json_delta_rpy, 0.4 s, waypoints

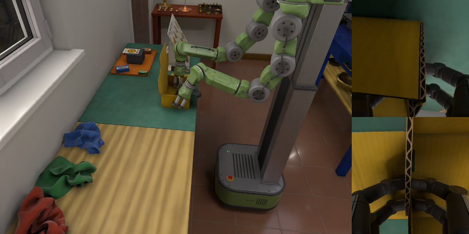R 540 -119 5, 5 0 -100, 0 100 0, 0, tips 18 -10 130, 18 6 130, -18 7 130, -18 -8 130. L 532 107 24, 47 -7 -88, 0 100 -8, 18, tips 18 16 128, 18 -18 129, -18 -16 128, -18 15 128. Base. Camera 420 1298 877, 7 -78 -62, -99 -11 2

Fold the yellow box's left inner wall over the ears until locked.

{"right": {"position": {"x": 0.0, "y": -0.2, "z": -0.1}, "thumb": {"thumb_x": 0.0, "thumb_y": 2.3, "thumb_z": -1.3}, "index": {"index_x": 0.0, "index_y": -2.9, "index_z": -1.6}, "middle": {"middle_x": 0.0, "middle_y": -5.3, "middle_z": -2.1}, "ring": {"ring_x": 0.0, "ring_y": 4.6, "ring_z": -2.0}}, "left": {"position": {"x": 0.2, "y": 0.7, "z": 2.0}, "rotation": {"roll": -3.3, "pitch": -0.3, "yaw": -0.1}, "grip": 0.02, "thumb": {"thumb_x": 0.7, "thumb_y": -7.2, "thumb_z": -3.3}, "index": {"index_x": 0.0, "index_y": 14.3, "index_z": -8.1}, "middle": {"middle_x": 0.0, "middle_y": 13.1, "middle_z": -8.0}, "ring": {"ring_x": 0.0, "ring_y": -11.2, "ring_z": -6.2}}, "base": {"forward": 0.1, "left": -0.1, "turn_left": 0.0}}
